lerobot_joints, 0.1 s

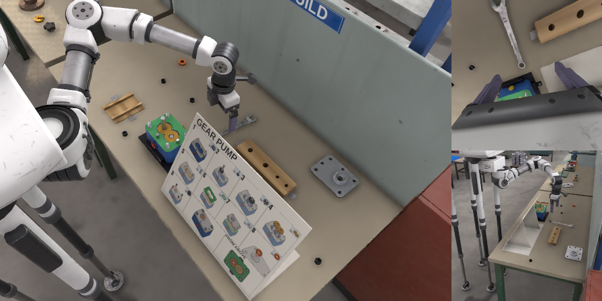R joints -55 108 92 112 74 81 -46, 694 -18 149, 0 0 -100, -17 -99 0, 110. Torso joints 669. Base. Camera 225 -564 998, 38 42 -82, 77 -63 3
{"j1.pos": -54.8, "j2.pos": 107.9, "j3.pos": 92.4, "j4.pos": 112.5, "j5.pos": 74.1, "j6.pos": 81.0, "j7.pos": -46.4, "grip.pos": 100, "t1.pos": 669.0, "forward.pos": 0.0, "left.pos": 0.0, "turn_left.pos": 0.0}

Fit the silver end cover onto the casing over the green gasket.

{"j1.pos": -54.8, "j2.pos": 108.0, "j3.pos": 92.4, "j4.pos": 112.5, "j5.pos": 74.1, "j6.pos": 81.0, "j7.pos": -46.5, "grip.pos": 100, "t1.pos": 669.0, "forward.pos": 9.3, "left.pos": -33.6, "turn_left.pos": 0.0}
